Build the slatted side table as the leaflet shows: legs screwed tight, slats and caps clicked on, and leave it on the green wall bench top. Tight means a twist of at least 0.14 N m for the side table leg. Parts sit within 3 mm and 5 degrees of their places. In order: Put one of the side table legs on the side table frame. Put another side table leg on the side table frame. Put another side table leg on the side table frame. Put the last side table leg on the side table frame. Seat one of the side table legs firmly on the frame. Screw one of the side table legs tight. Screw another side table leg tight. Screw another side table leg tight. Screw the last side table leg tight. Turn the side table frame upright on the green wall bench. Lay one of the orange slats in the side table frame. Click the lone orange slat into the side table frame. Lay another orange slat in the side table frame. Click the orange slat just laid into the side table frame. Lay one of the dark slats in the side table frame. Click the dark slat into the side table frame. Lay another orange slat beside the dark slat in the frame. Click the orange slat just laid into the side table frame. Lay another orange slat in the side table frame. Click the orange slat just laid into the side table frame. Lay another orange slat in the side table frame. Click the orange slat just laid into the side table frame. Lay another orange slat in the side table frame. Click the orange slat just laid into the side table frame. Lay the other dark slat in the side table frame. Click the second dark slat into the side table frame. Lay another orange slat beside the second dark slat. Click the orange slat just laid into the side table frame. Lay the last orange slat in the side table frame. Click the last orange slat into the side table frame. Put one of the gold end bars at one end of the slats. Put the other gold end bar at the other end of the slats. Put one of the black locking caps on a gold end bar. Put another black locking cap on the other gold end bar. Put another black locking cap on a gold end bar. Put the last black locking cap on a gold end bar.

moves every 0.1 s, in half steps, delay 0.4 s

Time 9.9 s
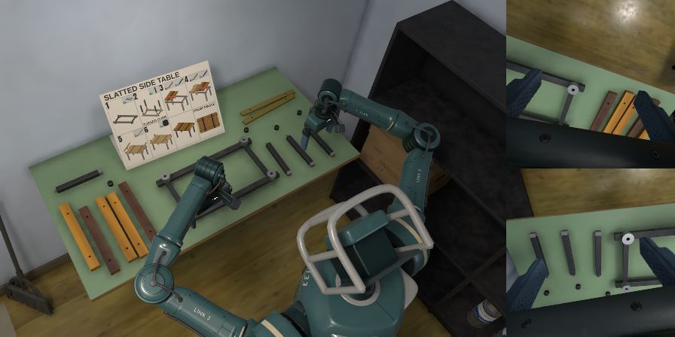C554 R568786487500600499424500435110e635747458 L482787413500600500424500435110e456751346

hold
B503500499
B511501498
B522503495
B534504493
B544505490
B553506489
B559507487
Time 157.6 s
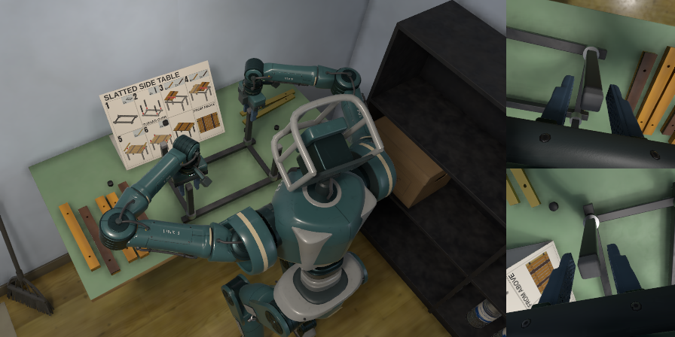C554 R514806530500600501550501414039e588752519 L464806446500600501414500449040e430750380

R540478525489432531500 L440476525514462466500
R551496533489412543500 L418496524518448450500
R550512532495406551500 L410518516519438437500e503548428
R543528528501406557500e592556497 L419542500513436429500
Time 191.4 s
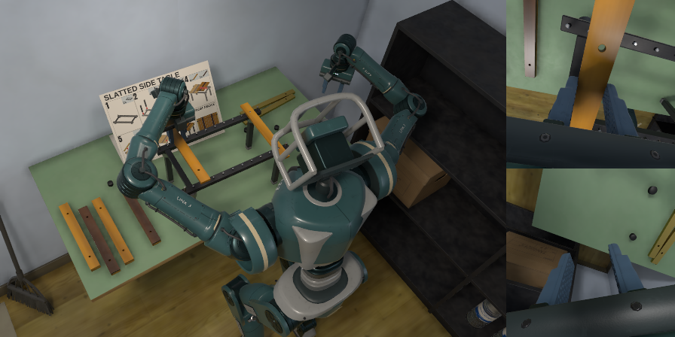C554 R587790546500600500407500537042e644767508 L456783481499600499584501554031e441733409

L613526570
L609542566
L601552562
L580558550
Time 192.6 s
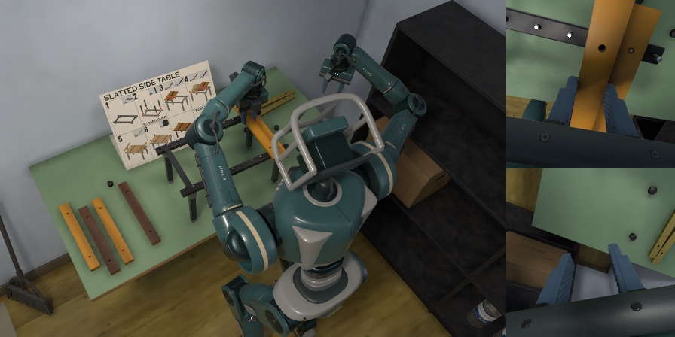C554 R587790546500600500407500537042e644767508 L511797515500600500586500551031e478739448

L501510501
L501514501
L500512500
L500510500
L500506500
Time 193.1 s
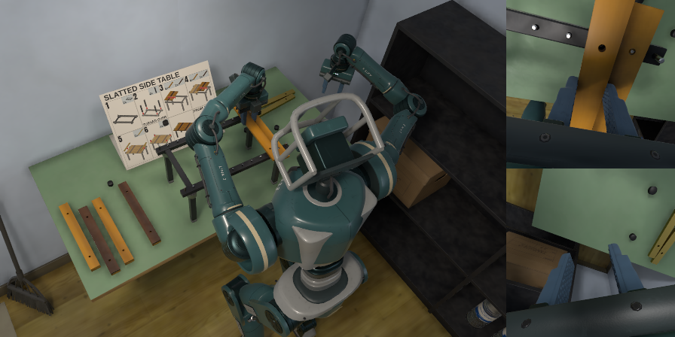C554 R587790546500600500407500537042e644767508 L511798515500600500586500551031e478740448

L500504500
L500502500499500499500
L500500500
hold
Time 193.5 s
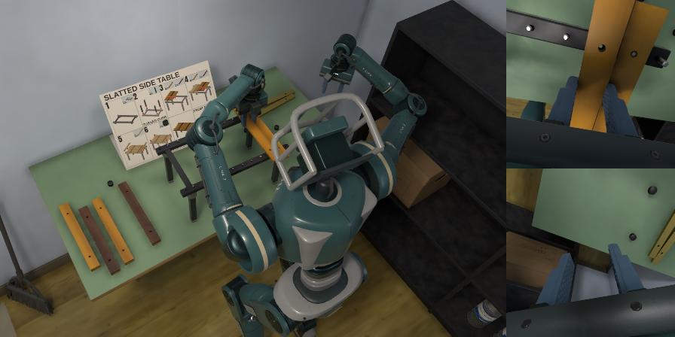C554 R587790546500600500407500537042e644767508 L511800515501600499586500551031e478741449

L501500499500500500511
hold
hold
hold
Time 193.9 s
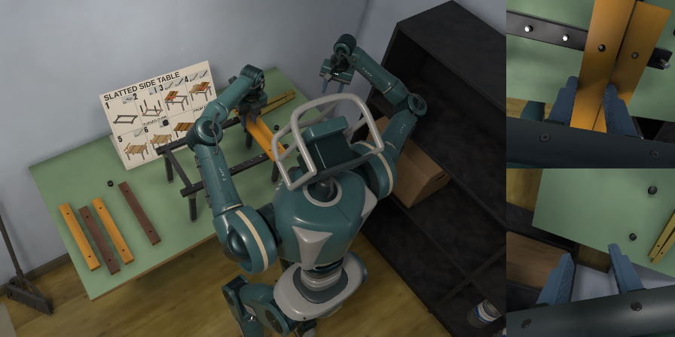C554 R587790546500600500407500537042e644767508 L511801515501600499586500552031e478742449

L499498499
L500488489
L501480473
L502484452
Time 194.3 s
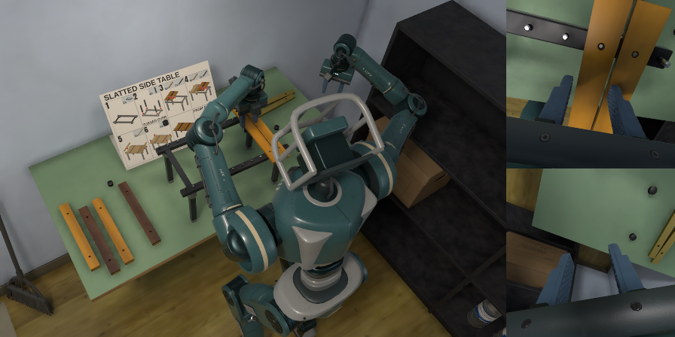C554 R587790546500600500407500537042e644767508 L511801515501600499586500552042e478742449

L502494438
L501504445
L501510465e481484482
L501516484e494494494
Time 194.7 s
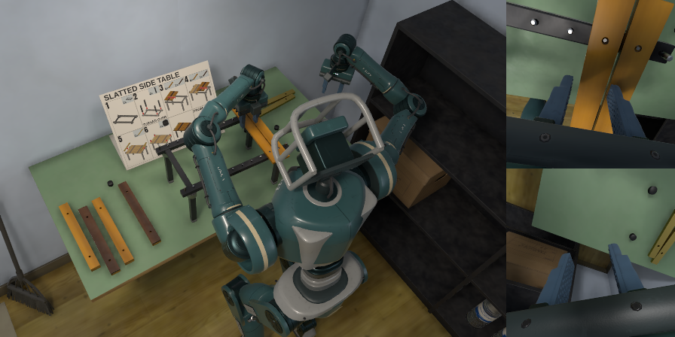C554 R587790546500600500407500537042e644767508 L511799513501600499586500551042e476739448

L500520494
L499522499
L500520500
hold
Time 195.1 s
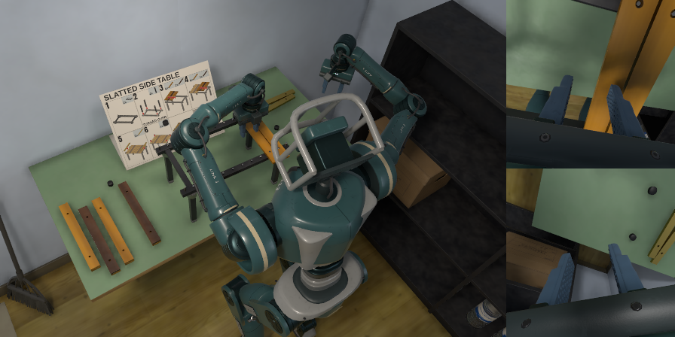C554 R587790546500600500407500537042e644767508 L512799502501600499586499551042e469735442

L499520499
hold
hold
L499498499
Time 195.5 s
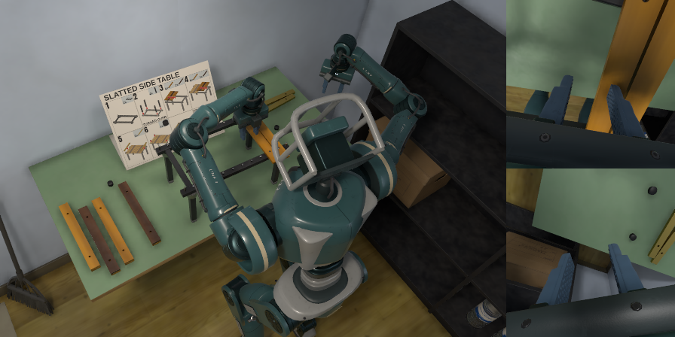C554 R587790546500600501407500537042e644767508 L512801502502600500586498552042e468736442

L496476499
L481450490497500503500
L461438477
L427440463
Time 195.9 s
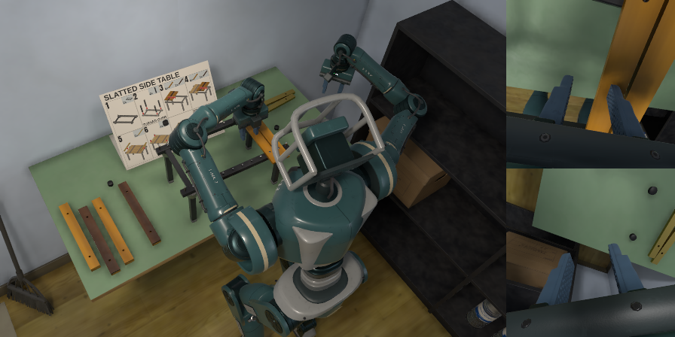C554 R587790546500600500407500537042e644767508 L512801502502600500586498552042e467736442

L400450453
L382460450500498500500
L379472450
L376486452
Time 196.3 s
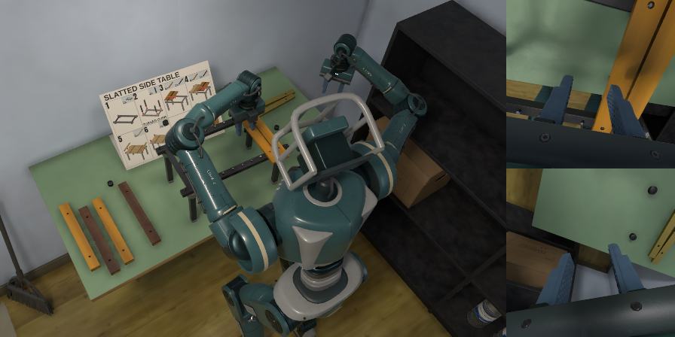C554 R588790546500600500407500537042e644767508 L506791498501600499586500552042e466732438

L375494454
L375504457499498501500e454514430
L375512457e458518431
L376524458e462524436
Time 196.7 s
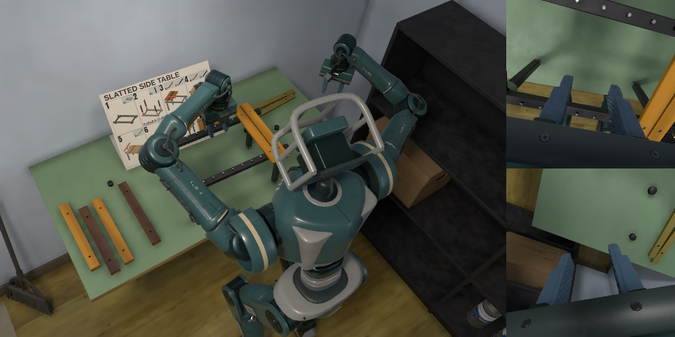C554 R587790546500600500407500537042e644767508 L482784488501600500585499552042e451729423

L376534458
L379546461501498501500
L386556465
L393570466
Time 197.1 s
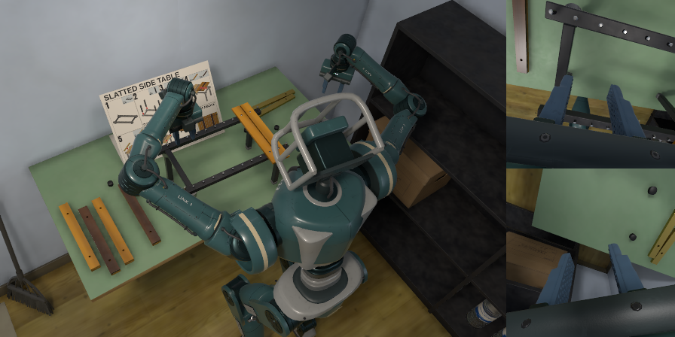C554 R587790546500600500407500537042e644767508 L456785479501600499585500553042e440733408

L402582469
L415596473
L426608479501498501500e489542492
L445614485
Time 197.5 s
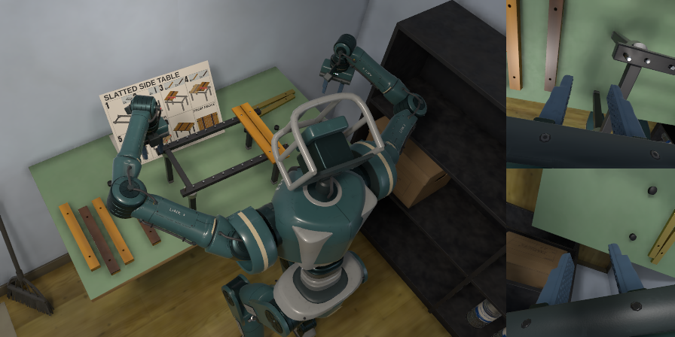C554 R587790546500600500407500537042e644767508 L431796470501600500584499554042e434741397

L460616489
L477602492
L487586496
L497558500
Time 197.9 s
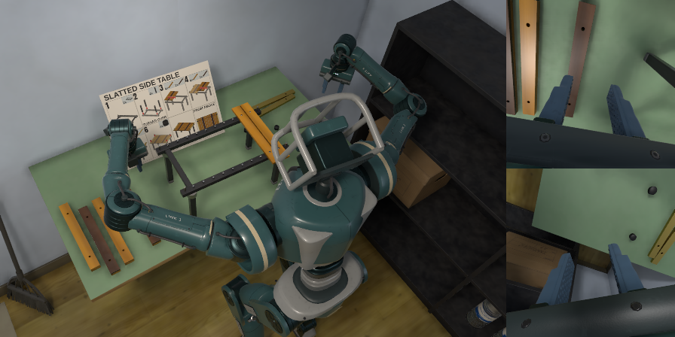C554 R587790546500600500407500537042e644767508 L414816465500600500584500554042e430750393

L500538500
L500516500
L500506500
hold
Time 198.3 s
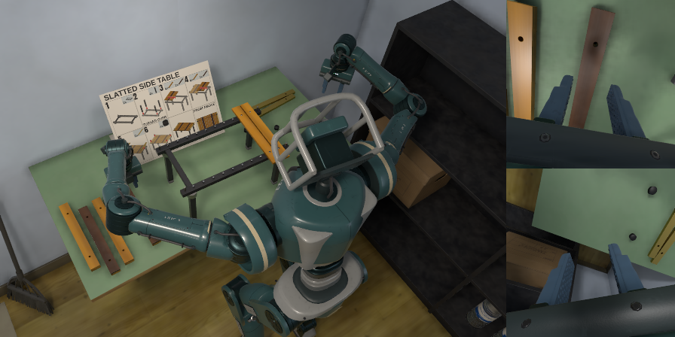C554 R587790546500600500407500537042e644767508 L409836463500600500584500555042e429759395

hold
L506518494
L508538489500498500500
L508550486
L506544491
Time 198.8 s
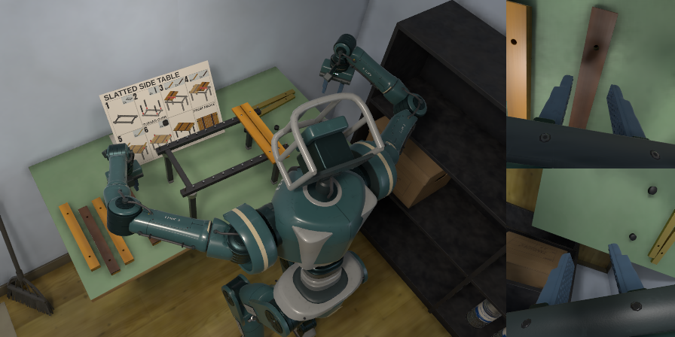C554 R587790546500600500407500537042e644767508 L409840463500600500584500555042e429761395

L501536496
L500528500
L500516500
hold
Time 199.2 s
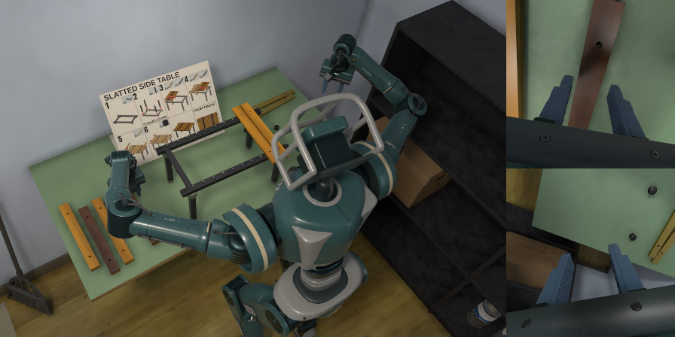C554 R587790546500600500407500537042e644767508 L411847461500600500583500555042e429764395

hold
hold
L500500500500500500460
L500500500500500500460
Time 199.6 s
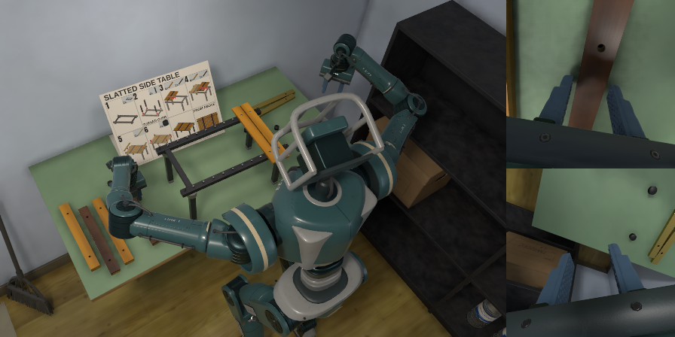C554 R587790546500600500407500537042e644767508 L411852461500600500583500555042e429766396

L500500500500500500463
hold
L500496500
Re500500500 L500476500e500482500
L500448503
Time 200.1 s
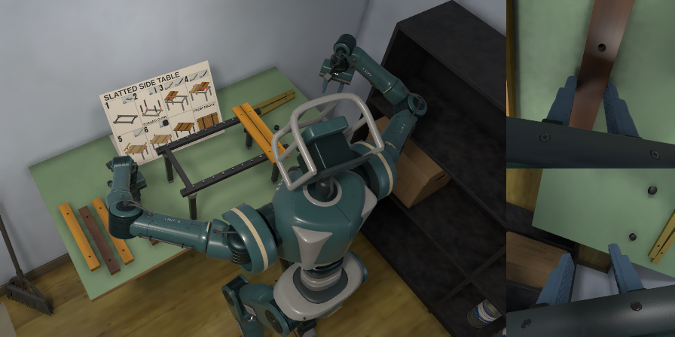C554 R587790546500600500407500537042e644767508 L411852461500600500583500555032e429766395

L503412503
L506386503
L511374505
L520372511
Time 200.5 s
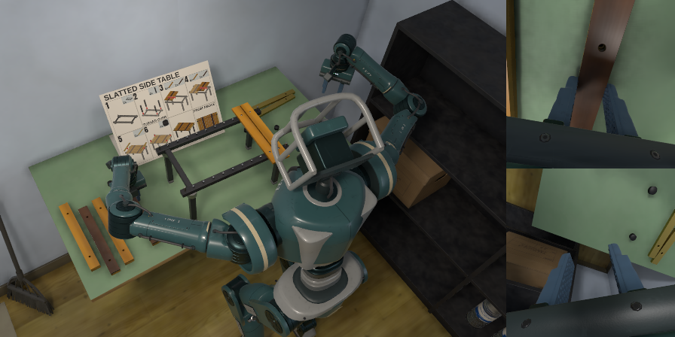C554 R587790546500600500407500537042e644767508 L411851461500600500583500555031e429765395

L531374519
L543378525e513444513
L558390532e516446527
L573400540497502500500
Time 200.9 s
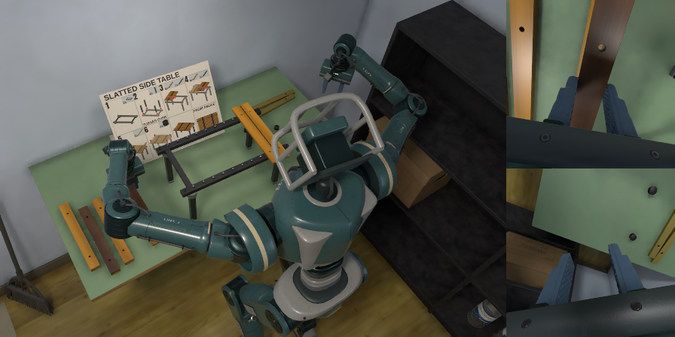C554 R587790546500600500407500537042e644767508 L412829462500600501583500555031e429756391

L588416550
L597434555500502500500
L606454558
L613464559
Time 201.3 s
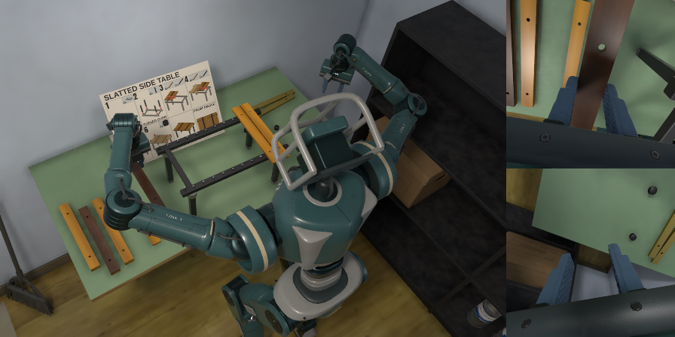C554 R587790546500600500407500537042e644767508 L421804467500600500583500555031e431745393

L614476560500502500500e541472570
L616484562e546474573
L616494562e551482574
L618500562501502499500e556490577
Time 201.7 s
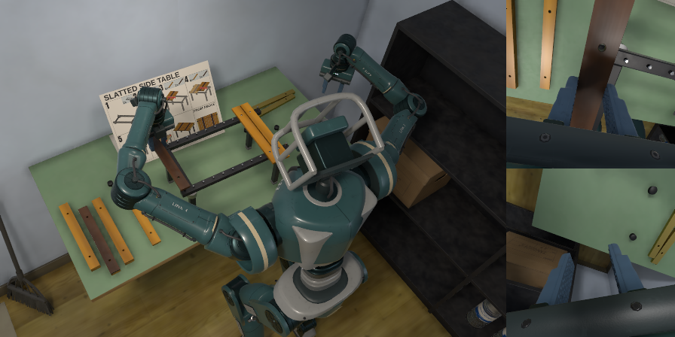C554 R587790546500600500407500537042e644767508 L441789478500600500584500554031e436738403

L617508560e562496577
L616512559500502500500
L611518558500502500500
L607526556
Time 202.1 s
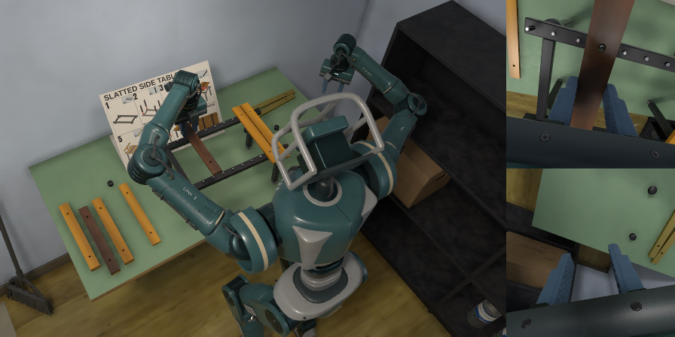C554 R587790546500600500407500537042e644766508 L465785491499600500584501554031e446733419

L587534545501502499500
L566538533
L536534518
L513528507
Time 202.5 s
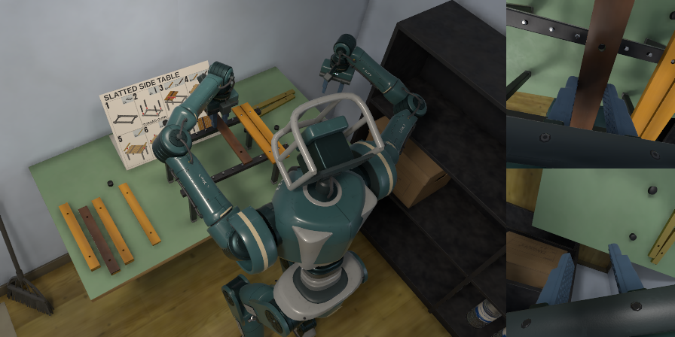C554 R587790546500600500407500537042e644767508 L489788503499600499585501552031e460733435

L501516501
hold
hold
hold
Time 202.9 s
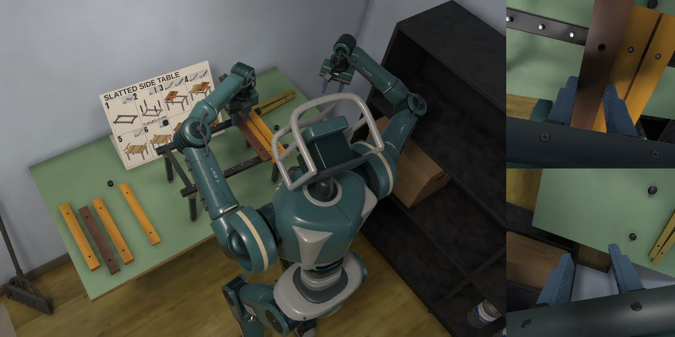C554 R587790546500600500407500537042e644767508 L503795511500600500586500552031e470737444

L499506499
L499512499499500499500
L499516499
L500514500
L500510500
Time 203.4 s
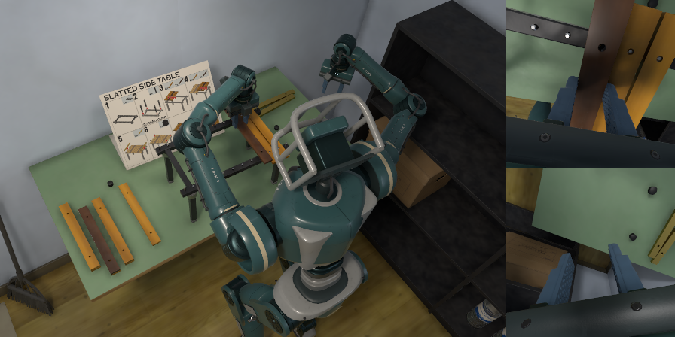C554 R587790546500600500407500537042e644767508 L503797511500600500586500552031e470738444

L500506500
hold
hold
hold
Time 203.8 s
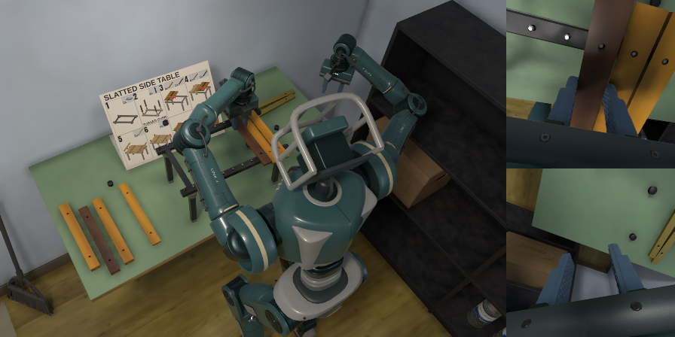C554 R587790546500600500407500537042e644767508 L503800511501600499586500552031e469739444

L500500500500500500511
hold
hold
hold
L501494493
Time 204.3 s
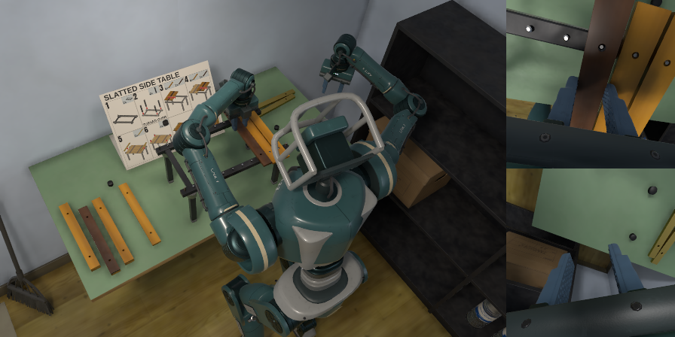C554 R587790546500600500407500537042e644767508 L503801511501600499586500552031e469740445

L501484482
L501482462
L502490443
L502500441
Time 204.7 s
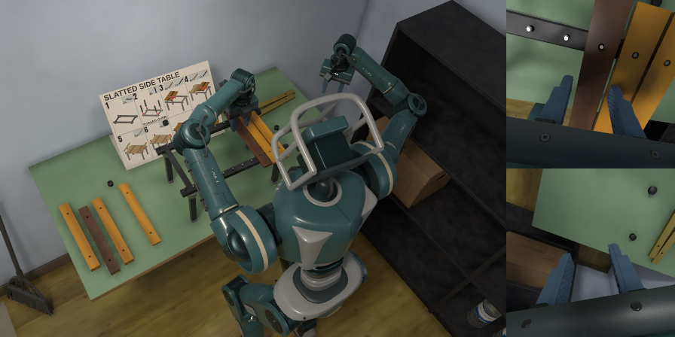C554 R587790546500600500407500537042e644767508 L503801511500600499586500552042e469740445

L502506455
L502514475
L500520489
L500522497
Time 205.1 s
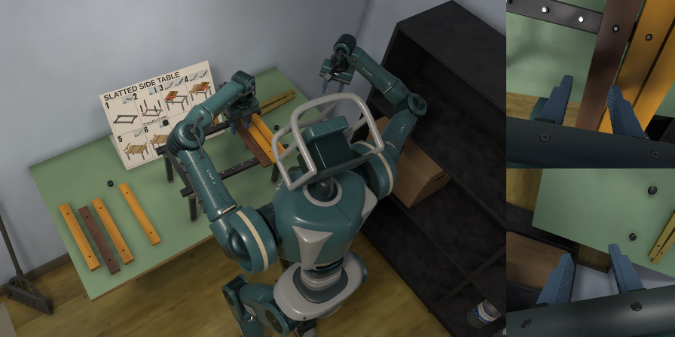C554 R587790546500600500407500537042e644767508 L504798504500600500586500552042e465736440

L500518500
L500522500
hold
hold
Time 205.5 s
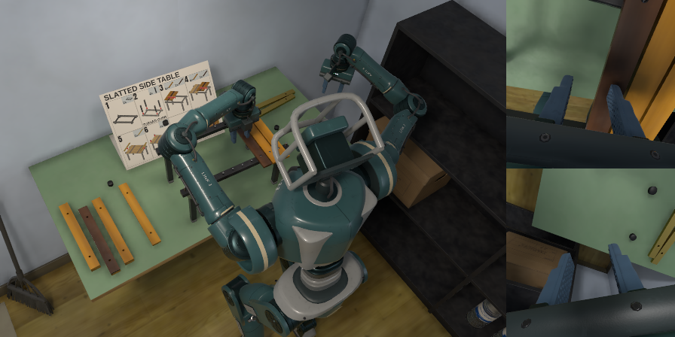C554 R587790546500600500407500537042e644767508 L504801497500600500586500552042e461735437

L497502500
L499486499
L499474499e507482496
L501472496e506480494
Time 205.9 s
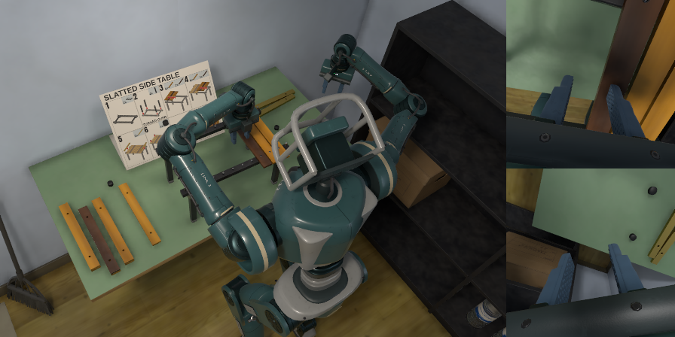C554 R587790546500600501407500537042e644767508 L504801497501600501586498552042e460736437

L500486497
L500500503
L499498504
L500490503
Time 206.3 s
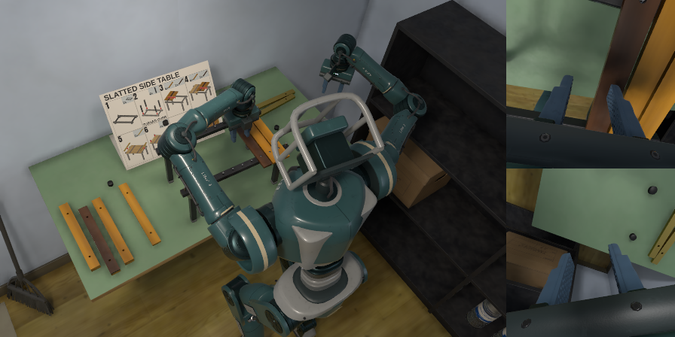C554 R587790546500600500407500537042e644767508 L504798497501600500586499552042e461734436

hold
L500496500
hold
hold
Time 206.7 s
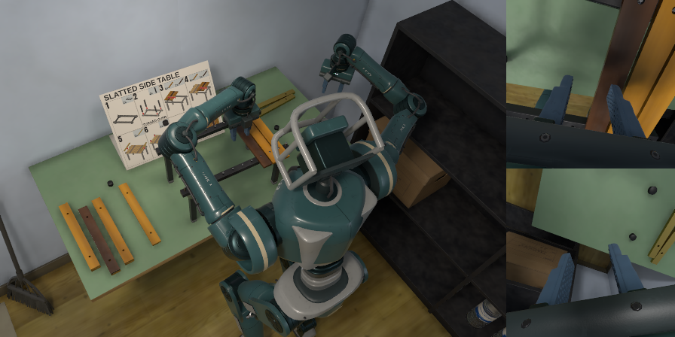C554 R587790546500600500407500537042e644767508 L504797497501600499586500552042e461733436

B503502502
B512509509
B524518518
B534526526
B538528528
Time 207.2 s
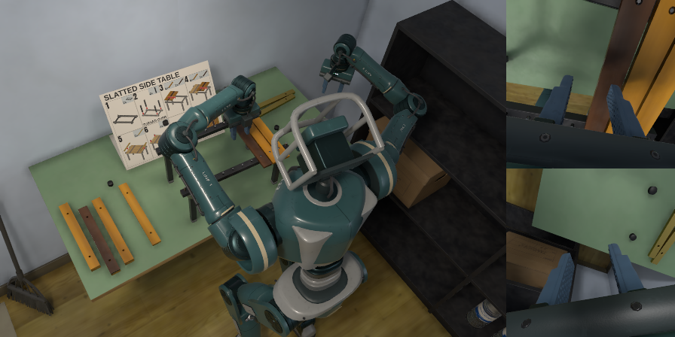C554 R587790546500600500407500537042e644767508 L504796497501600499586500552042e462733436

B535526526
B526519519
B513510510
hold
